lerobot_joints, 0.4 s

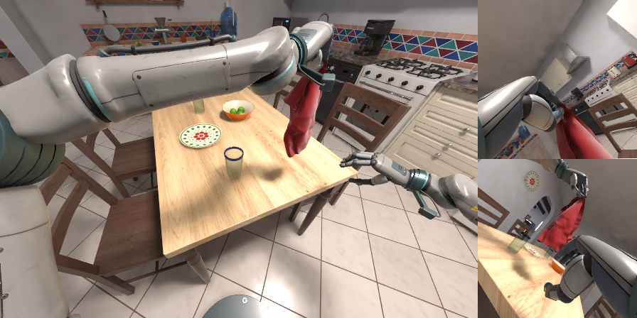R joints 62 108 107 103 23 -63 -82, 471 -379 152, 46 55 -70, 45 53 72, 50, tips 15 15 122, 21 80 123, 4 80 123, -13 81 119, -28 82 106. L joints 138 13 76 87 46 30 -105, 561 -212 448, 59 -53 -61, -45 41 -79, 0, tips 17 -46 118, 22 -59 122, 4 -55 122, -12 -53 120, -28 -55 107. Torso joints 653. Camera 133 -3 544, 73 -3 -69, -4 -100 0
{"right_j1.pos": 62.0, "right_j2.pos": 108.2, "right_j3.pos": 106.9, "right_j4.pos": 102.5, "right_j5.pos": 22.7, "right_j6.pos": -63.2, "right_j7.pos": -81.8, "right_grip.pos": 54, "right_thumb_x.pos": 14.5, "right_thumb_y.pos": 14.9, "right_thumb_z.pos": 121.7, "right_index_x.pos": 21.2, "right_index_y.pos": 80.0, "right_index_z.pos": 122.9, "right_middle_x.pos": 3.7, "right_middle_y.pos": 80.2, "right_middle_z.pos": 122.8, "right_ring_x.pos": -12.8, "right_ring_y.pos": 80.7, "right_ring_z.pos": 119.4, "right_little_x.pos": -27.9, "right_little_y.pos": 82.4, "right_little_z.pos": 106.3, "left_j1.pos": 138.4, "left_j2.pos": 13.4, "left_j3.pos": 75.5, "left_j4.pos": 86.7, "left_j5.pos": 46.0, "left_j6.pos": 30.3, "left_j7.pos": -105.2, "left_grip.pos": 0, "left_thumb_x.pos": 16.7, "left_thumb_y.pos": -46.1, "left_thumb_z.pos": 118.3, "left_index_x.pos": 21.7, "left_index_y.pos": -59.0, "left_index_z.pos": 122.1, "left_middle_x.pos": 4.2, "left_middle_y.pos": -55.2, "left_middle_z.pos": 122.0, "left_ring_x.pos": -12.5, "left_ring_y.pos": -52.9, "left_ring_z.pos": 119.7, "left_little_x.pos": -27.7, "left_little_y.pos": -54.6, "left_little_z.pos": 107.1, "t1.pos": 653.4}

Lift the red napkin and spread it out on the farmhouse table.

{"right_j1.pos": 62.0, "right_j2.pos": 108.2, "right_j3.pos": 106.9, "right_j4.pos": 102.5, "right_j5.pos": 22.7, "right_j6.pos": -63.2, "right_j7.pos": -81.8, "right_grip.pos": 54, "right_thumb_x.pos": 14.5, "right_thumb_y.pos": 14.6, "right_thumb_z.pos": 121.7, "right_index_x.pos": 21.2, "right_index_y.pos": 80.2, "right_index_z.pos": 122.9, "right_middle_x.pos": 3.7, "right_middle_y.pos": 80.3, "right_middle_z.pos": 122.8, "right_ring_x.pos": -12.8, "right_ring_y.pos": 80.9, "right_ring_z.pos": 119.4, "right_little_x.pos": -27.9, "right_little_y.pos": 82.5, "right_little_z.pos": 105.9, "left_j1.pos": 138.4, "left_j2.pos": 13.4, "left_j3.pos": 75.5, "left_j4.pos": 86.7, "left_j5.pos": 46.0, "left_j6.pos": 30.3, "left_j7.pos": -105.2, "left_grip.pos": 0, "left_thumb_x.pos": 17.6, "left_thumb_y.pos": -57.3, "left_thumb_z.pos": 113.0, "left_index_x.pos": 20.5, "left_index_y.pos": -46.3, "left_index_z.pos": 117.9, "left_middle_x.pos": 4.8, "left_middle_y.pos": -51.9, "left_middle_z.pos": 119.8, "left_ring_x.pos": -12.5, "left_ring_y.pos": -52.9, "left_ring_z.pos": 119.7, "left_little_x.pos": -27.6, "left_little_y.pos": -54.5, "left_little_z.pos": 107.4, "t1.pos": 653.4}
